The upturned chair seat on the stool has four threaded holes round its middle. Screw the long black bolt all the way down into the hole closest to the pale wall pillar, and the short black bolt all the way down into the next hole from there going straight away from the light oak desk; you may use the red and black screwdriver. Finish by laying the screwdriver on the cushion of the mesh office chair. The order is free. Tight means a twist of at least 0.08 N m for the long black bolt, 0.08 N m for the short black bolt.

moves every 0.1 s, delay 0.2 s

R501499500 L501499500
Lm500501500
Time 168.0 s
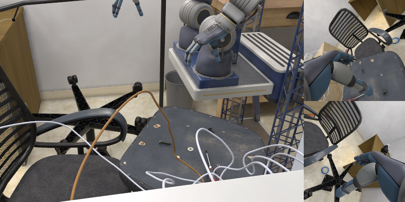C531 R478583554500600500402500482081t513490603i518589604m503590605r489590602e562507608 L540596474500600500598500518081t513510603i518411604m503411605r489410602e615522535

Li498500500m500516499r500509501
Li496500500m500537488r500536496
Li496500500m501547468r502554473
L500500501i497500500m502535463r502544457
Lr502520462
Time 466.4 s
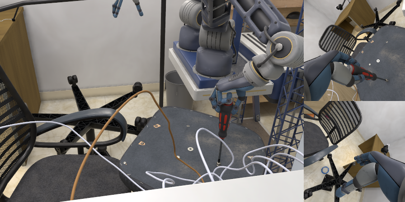C531 R478583554500600500402500482081t513490603i518589604m503590605r489590602e562506608 L549607421496600500598504482021t512480604i519448605m504445605r492464547e544527482

L501499500500442500500
L501499500499442500500
L501499500499446500500
L502499500500467500500
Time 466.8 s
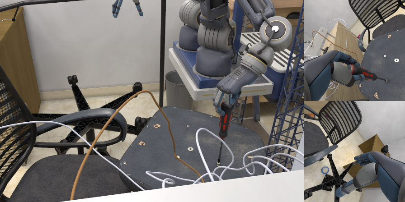C531 R478583554500600500402500482081t513490603i518589604m503590605r489590602e562506608 L549607421497600496577505564021t512480604i519448605m504446605r492464547e541516500

L502500500500493500500
L501500500500523499500
L500500500500546499500
L501500501500556500500
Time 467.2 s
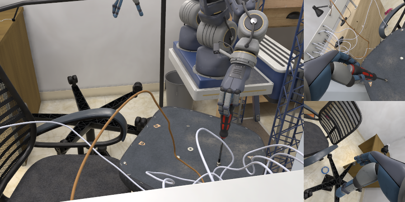C531 R478583554500600500402500482081t513490603i518589604m503590605r489590602e562506608 L549607421498600495551505586021t512480604i519448605m504446605r492464547e540515503

L501500502500559501500
L501500502500559501500
L502500501500558500500
L502500501500558500500
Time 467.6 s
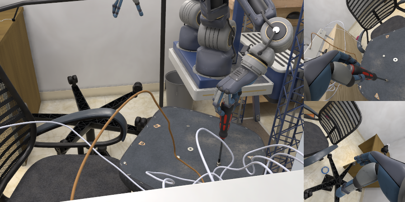C531 R478583554500600500402500482081t513490603i518589604m503590605r489590602e562506608 L549607421496600498598505520021t512480604i519448605m504446605r492464547e544524485

L501500501501558500500t500478493m501515493
L501500501501558500500
L501500501500554500500
L501500500500533500500m498514494
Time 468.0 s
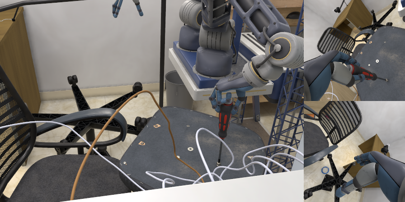C531 R478583554500600500402500482081t513490603i518589604m503590605r489590602e562506608 L549607422496600502578504438021t512480604i519448605m506445605r492464547e544535472

L501500500500512500500
hold
hold
L500499501
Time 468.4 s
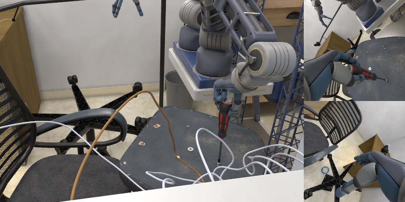C531 R478583554500600500402500482081t513490603i518589604m503590605r489590602e562506608 L549607422497600504546504411021t512480604i519448605m505445605r492464547e543538470

L500498501500495500500
L500498500500475500500
L500498500500454501500
L501498501499444501500
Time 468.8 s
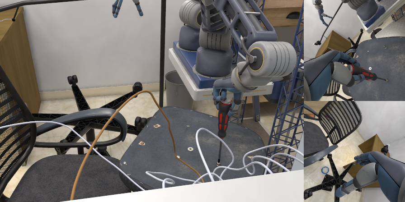C531 R478583554500600500402500482081t513490603i518589604m503590605r489590602e562506608 L549607422497600503560504420021t511480604i519448605m505445605r492464547e543537471

L500498501499442500500
L500498500500442500500
L500498500500442501500
L501498500500443500500
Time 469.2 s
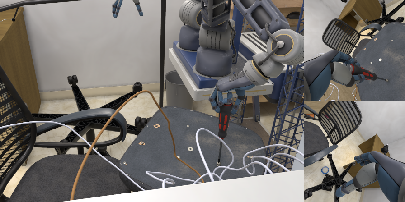C531 R478583554500600500402500482081t513490603i518589604m503590605r489590602e562506608 L549607421496600499600504493021t511480604i519448605m505445605r492464547e544527482

L501498499500443500500m500515493
L501499499500442500500
L501499500500446500500
L501500501499467500500
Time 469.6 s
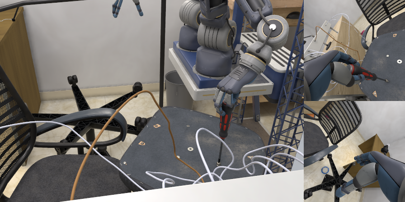C531 R478583554500600500402500482081t513490603i518589604m503590605r489590602e562506608 L549607421497600496569505572021t511480604i519448605m505445605r492464547e541516499

L501501500499492499500
L501500499500523499500
L500500500500547499500
L501500501500557500500
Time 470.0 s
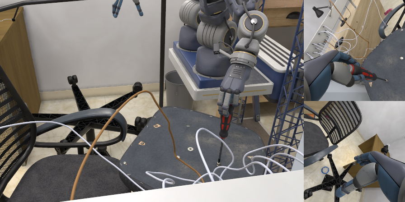C531 R478583554500600500402500482081t513490603i518589604m503590605r489590602e562506608 L549607421498600495558505581021t511480604i519448605m505445605r492464547e540515503

L501500502500559500500
L502500502500559500500
L502500501501558500500
L502500501501558500500
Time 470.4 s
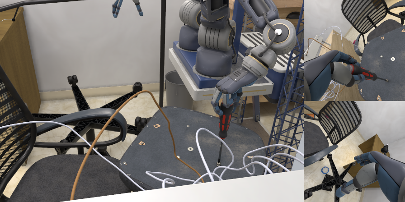C531 R478583554500600500402500482081t513490603i518589604m503590605r489590602e562506608 L548607421496600498600504509021t511480604i519448605m505445605r492464547e544524485

L502500501500558500500t502478494
L502500501500558500500
L501500501501553500500
L501499500501533500500
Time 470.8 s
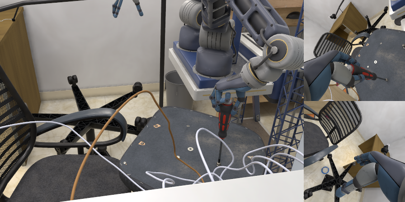C531 R478583554500600500402500482081t513490603i518589604m503590605r489590602e562506608 L549607422496600502571504429021t512480604i519448605m505445605r492464547e544535473

L500498500500508500500
L500498501499478500500
L500498501499454500500
L500498500500443501500
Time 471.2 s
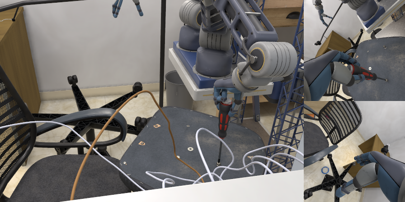C531 R478583554500600500402500482081t513490603i518589604m503590605r489590602e562506608 L549607422497600503559504419021t512480604i519448605m505445605r492464547e543537471

L500498500500442501500
L500498500500442500500
L500498500500442500500
L500499500499442500500
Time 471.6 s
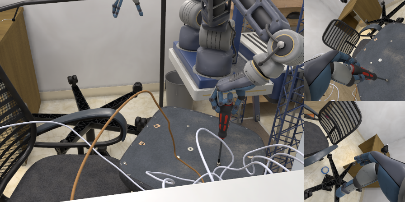C531 R478583554500600500402500482081t513490603i518589604m503590605r489590602e562506608 L549607421496600499600504493021t512480604i519448605m505445605r492464547e544527482

L501499500499442500500
L501498500500443500500
L501499500500447500500
L501500500499466500500
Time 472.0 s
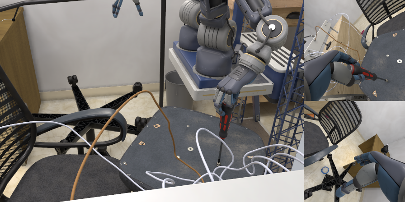C531 R478583554500600500402500482081t513490603i518589604m503590605r489590602e562506608 L549607421497600496570505572021t512480604i519448605m505445605r492464547e541516500

L501500500499492500500
L501500500500523500500
L501500500500546499500
L501500501500557499500
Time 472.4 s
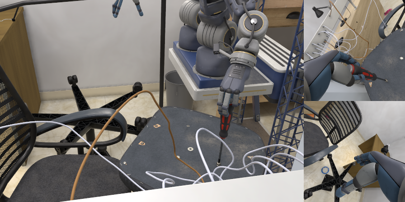C531 R478583554500600500402500482081t513490603i518589604m503590605r489590602e562506608 L549607421498600495558505581021t512480604i519448605m505445605r492464547e540515503

L501500501500559500500
L502500501500559501500
L502500502501558501500
L502500502501558500500
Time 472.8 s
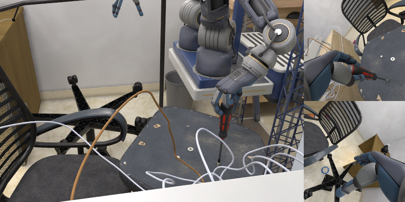C531 R478583554500600500402500482081t513490603i518589604m503590605r489590602e562506608 L549607421496600498600504509021t512480604i519448605m505445605r492464547e544524485

L501500501500558500500
L501500500500558500500
L501500500500554500500
L501500501500533500500
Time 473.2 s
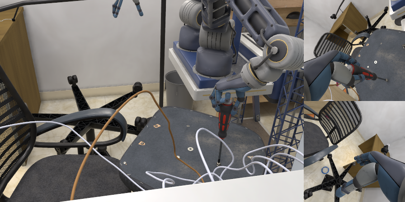C531 R478583554500600500402500482081t513490603i518589604m503590605r489590602e562506608 L549607422496600502571504429021t512480604i519448605m505445605r492464547e544535472

L500500501500511500500
hold
hold
L501499500
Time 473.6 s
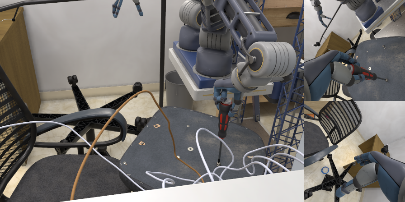C531 R478583554500600500402500482081t513490603i518589604m503590605r489590602e562506608 L549607422497600503547504412021t512480604i519448605m505445605r492464547e543538470

L501498500500496500500
L500498501500476500500
L500498501500454501500
L501498500500444501500t503478493i500505498
L500498500500442500500
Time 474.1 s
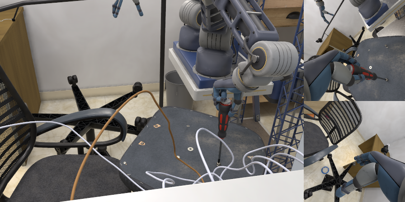C531 R478583554500600500402500482081t513490603i518589604m503590605r489590602e562506608 L549607422497600502567504426021t512480604i519448605m505445605r492464547e544535473

L500498500500442500500
L500498500500442500500
L500498500500443500500
L500499500499443500500
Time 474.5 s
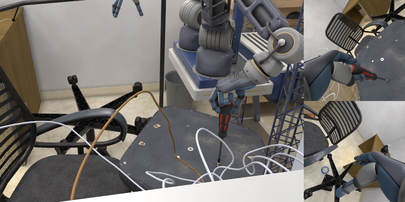C531 R478583554500600500402500482081t513490603i518589604m503590605r489590602e562506608 L549607421496600499600504504021t513480604i520448605m505445605r492464547e543524486

L501499500499442500500
L502499500500446500500
L502500500500467500500
L501500500499492500500t500479493
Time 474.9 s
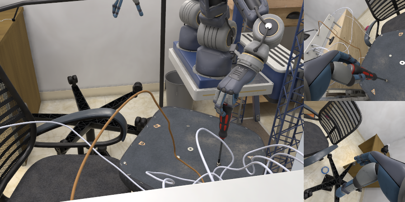C531 R478583554500600500402500482081t513490603i518589604m503590605r489590602e562506608 L549607421498600496562505579021t514480604i520447605m505445605r492464547e540515504

L500500500499523500500
L500500500500547499500
L501500501500557499500
L501500502500559500500
